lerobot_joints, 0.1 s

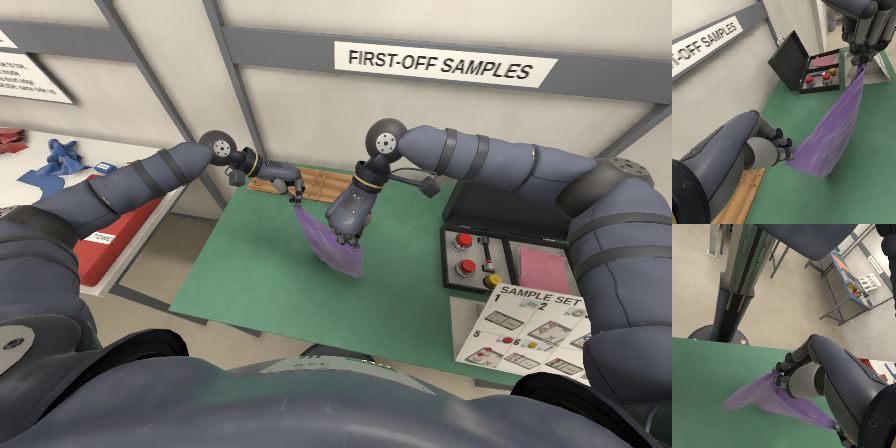R joints 80 25 -87 104 112 -78 -70, 370 -6 1187, 4 -4 -100, -82 58 -6, 0, tips 18 42 124, 26 52 126, 5 40 121, -10 43 56, -22 42 51. L joints 57 55 -68 100 101 -52 -26, 500 156 1144, -15 -21 -97, -49 86 -11, 0, tips 16 -44 125, 25 -51 126, 6 -47 125, -10 -43 56, -22 -41 51. Torso joints 941. Base. Head 6 57. Camera 120 7 1638, 54 5 -84, 10 -100 0
{"right_j1.pos": 79.6, "right_j2.pos": 25.0, "right_j3.pos": -87.1, "right_j4.pos": 103.6, "right_j5.pos": 112.1, "right_j6.pos": -77.9, "right_j7.pos": -69.6, "right_grip.pos": 0, "right_thumb_x.pos": 17.9, "right_thumb_y.pos": 42.3, "right_thumb_z.pos": 124.1, "right_index_x.pos": 25.6, "right_index_y.pos": 51.6, "right_index_z.pos": 126.1, "right_middle_x.pos": 5.1, "right_middle_y.pos": 39.8, "right_middle_z.pos": 120.9, "right_ring_x.pos": -10.1, "right_ring_y.pos": 42.7, "right_ring_z.pos": 55.7, "right_little_x.pos": -21.9, "right_little_y.pos": 41.8, "right_little_z.pos": 50.7, "left_j1.pos": 56.9, "left_j2.pos": 55.1, "left_j3.pos": -67.6, "left_j4.pos": 99.9, "left_j5.pos": 101.4, "left_j6.pos": -51.8, "left_j7.pos": -26.1, "left_grip.pos": 0, "left_thumb_x.pos": 16.3, "left_thumb_y.pos": -43.7, "left_thumb_z.pos": 125.4, "left_index_x.pos": 25.5, "left_index_y.pos": -50.9, "left_index_z.pos": 125.9, "left_middle_x.pos": 6.1, "left_middle_y.pos": -47.3, "left_middle_z.pos": 125.4, "left_ring_x.pos": -9.9, "left_ring_y.pos": -42.9, "left_ring_z.pos": 56.0, "left_little_x.pos": -21.6, "left_little_y.pos": -41.4, "left_little_z.pos": 50.8, "t1.pos": 940.7, "forward.pos": 0.0, "left.pos": 0.0, "turn_left.pos": 0.0, "pan.pos": 5.7, "tilt.pos": 57.2}

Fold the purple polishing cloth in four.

{"right_j1.pos": 79.9, "right_j2.pos": 25.6, "right_j3.pos": -89.3, "right_j4.pos": 104.6, "right_j5.pos": 110.5, "right_j6.pos": -74.9, "right_j7.pos": -67.6, "right_grip.pos": 0, "right_thumb_x.pos": 18.4, "right_thumb_y.pos": 69.3, "right_thumb_z.pos": 110.8, "right_index_x.pos": 18.4, "right_index_y.pos": 33.8, "right_index_z.pos": 117.6, "right_middle_x.pos": 4.1, "right_middle_y.pos": 34.0, "right_middle_z.pos": 117.1, "right_ring_x.pos": -10.6, "right_ring_y.pos": 42.1, "right_ring_z.pos": 56.2, "right_little_x.pos": -21.5, "right_little_y.pos": 41.8, "right_little_z.pos": 50.7, "left_j1.pos": 58.5, "left_j2.pos": 57.0, "left_j3.pos": -68.8, "left_j4.pos": 103.6, "left_j5.pos": 95.4, "left_j6.pos": -48.6, "left_j7.pos": -23.5, "left_grip.pos": 0, "left_thumb_x.pos": 19.0, "left_thumb_y.pos": -76.1, "left_thumb_z.pos": 110.2, "left_index_x.pos": 18.3, "left_index_y.pos": -32.7, "left_index_z.pos": 117.8, "left_middle_x.pos": 4.2, "left_middle_y.pos": -33.7, "left_middle_z.pos": 116.8, "left_ring_x.pos": -10.0, "left_ring_y.pos": -43.1, "left_ring_z.pos": 55.9, "left_little_x.pos": -21.2, "left_little_y.pos": -41.4, "left_little_z.pos": 50.7, "t1.pos": 940.6, "forward.pos": 0.0, "left.pos": 0.0, "turn_left.pos": 0.0, "pan.pos": 5.9, "tilt.pos": 57.2}
